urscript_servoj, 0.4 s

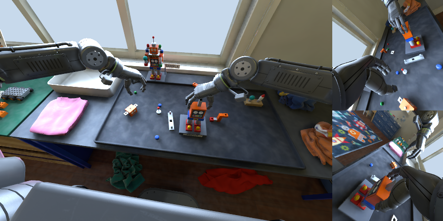R joints 98 45 -102 105 118 -52 -43, 466 -75 163, 0 1 -100, -3 100 1, 67, tips 12 -1 104, 20 79 105, 5 79 105, -9 36 49, -18 34 45. L joints 114 62 -115 114 102 -46 -5, 490 185 193, 0 0 -100, -60 80 0, 36, tips 13 -15 105, 20 -63 106, 5 -64 105, -8 -34 56, -18 -33 50. Torso joints 609. Base. Camera 128 11 552, 61 9 -79, 14 -99 0
servoj([1.7125, 0.7860, -1.7843, 1.8338, 2.0676, -0.9022, -0.7489]) # right
rq_move(43) # right
set_thumb([0.012, -0.001, 0.104]) # right
set_index([0.020, 0.079, 0.105]) # right
set_middle([0.005, 0.079, 0.105]) # right
set_ring([-0.009, 0.036, 0.049]) # right
set_little([-0.018, 0.034, 0.045]) # right
servoj([1.9861, 1.0817, -2.0030, 1.9901, 1.7742, -0.7975, -0.0917]) # left
rq_move(140) # left
set_thumb([0.013, -0.015, 0.105]) # left
set_index([0.020, -0.063, 0.106]) # left
set_middle([0.005, -0.064, 0.105]) # left
set_ring([-0.008, -0.034, 0.056]) # left
set_little([-0.018, -0.033, 0.050]) # left
set_torso([0.609])
set_base([0.000, 0.000, 0.0000])

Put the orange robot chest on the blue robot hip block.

servoj([1.9192, 0.9612, -1.7787, 1.8919, 2.0900, -0.9926, -0.5264]) # right
rq_move(101) # right
set_thumb([0.013, 0.013, 0.104]) # right
set_index([0.020, 0.068, 0.105]) # right
set_middle([0.005, 0.069, 0.105]) # right
set_ring([-0.009, 0.034, 0.055]) # right
set_little([-0.018, 0.033, 0.050]) # right
servoj([1.7162, 0.7729, -2.0045, 1.8860, 1.7312, -0.5850, -0.2470]) # left
set_little([-0.018, -0.032, 0.050]) # left
